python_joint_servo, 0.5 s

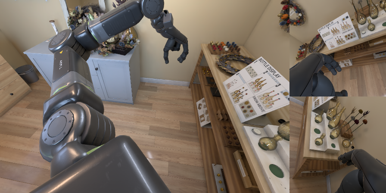R joints -53 65 67 127 83 -71 3, 299 -439 1085, 0 0 -100, 98 20 0, 96, tips 15 -12 123, 21 106 124, 4 106 125, -13 107 122, -28 104 102. L joints 112 80 -86 108 97 -76 8, 418 360 1225, 0 -1 -100, -92 38 -1, 44, tips 15 -17 124, 24 -77 125, 6 -76 125, -10 -40 66, -21 -39 59. Torso joints 386. Base. Head 53 46. Camera 35 64 1480, 43 56 -71, 79 -61 0
right.servo_j([-0.933, 1.142, 1.177, 2.219, 1.446, -1.234, 0.058])
right.gripper.move(0.096)
right.move_thumb(0.015, -0.012, 0.123)
right.move_index(0.021, 0.106, 0.124)
right.move_middle(0.004, 0.106, 0.125)
right.move_ring(-0.013, 0.107, 0.122)
right.move_little(-0.028, 0.104, 0.102)
left.servo_j([1.951, 1.390, -1.502, 1.884, 1.698, -1.324, 0.142])
left.gripper.move(0.044)
left.move_thumb(0.015, -0.017, 0.124)
left.move_index(0.024, -0.077, 0.125)
left.move_middle(0.006, -0.076, 0.125)
left.move_ring(-0.010, -0.040, 0.066)
left.move_little(-0.021, -0.039, 0.059)
torso.move(0.386)
base.move(0.000, 0.000, 0.000)
head.move(0.919, 0.797)

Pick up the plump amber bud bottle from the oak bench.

right.servo_j([-0.933, 1.143, 1.176, 2.219, 1.445, -1.233, 0.059])
left.servo_j([1.951, 1.387, -1.503, 1.882, 1.697, -1.324, 0.142])
left.move_ring(-0.010, -0.040, 0.065)
base.move(-0.022, -0.133, 0.310)
head.move(0.918, 0.797)
